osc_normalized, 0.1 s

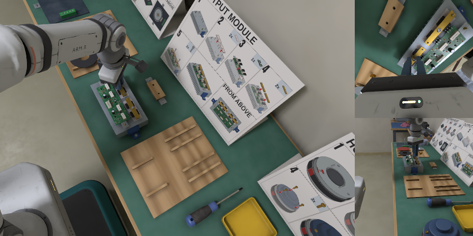R 499 270 918, 1 0 -100, -74 -68 -1, 13. Camera 389 -139 1581, 29 29 -91, 85 -51 11

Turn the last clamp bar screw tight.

[-0.001, -0.004, -0.003, 0.001, 0.005, 0.328, 0.77]
